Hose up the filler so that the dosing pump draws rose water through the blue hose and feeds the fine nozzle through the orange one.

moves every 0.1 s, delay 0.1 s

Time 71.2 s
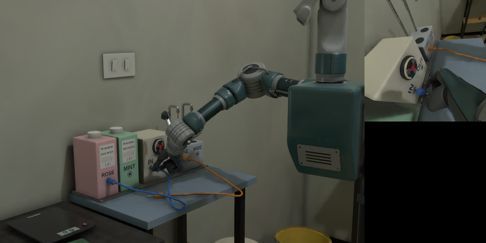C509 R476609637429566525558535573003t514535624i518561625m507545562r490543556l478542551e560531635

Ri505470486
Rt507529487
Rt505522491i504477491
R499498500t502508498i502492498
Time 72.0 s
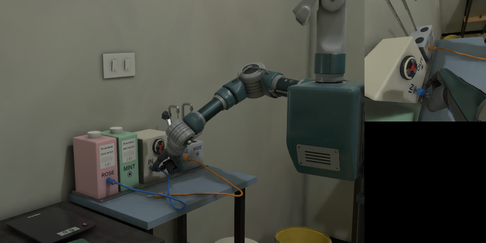C509 R476609636428565525558536573006t514533624i516564626m507545562r490543556l478542551e560531635

R503499497t500497499i500502499
R505499495501502501500t500497500i500502499
R507500493502503502500t500498500
R508501492502503502500t501497500i500500501m500499504r500499504l500499503
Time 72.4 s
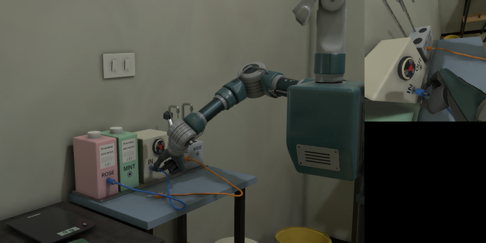C509 R477608635428564527559536573010t514530624i516566625m507545562r490543556l478542551e560531635

R507501494501503501500t501498501m500499506
R504500496m500500507r500498507l501498506
R502500498500501500500t501499501m500500503r500500504l501499503
Rm500498504r500501504l500500503
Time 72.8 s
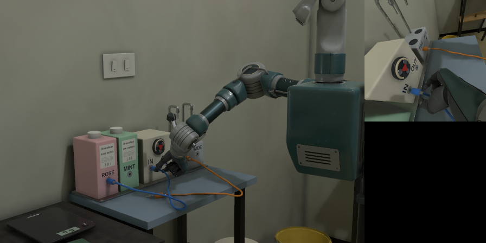C509 R480609634428562530561536571012t514528624i516566626m507544568r490542560l478540554e560531635

Rt501504500i500496500m499499505r500499504l500499503
R500499499t500506500i500494500
Ri500494500l501499502
Rt500505500i501493500m500501501
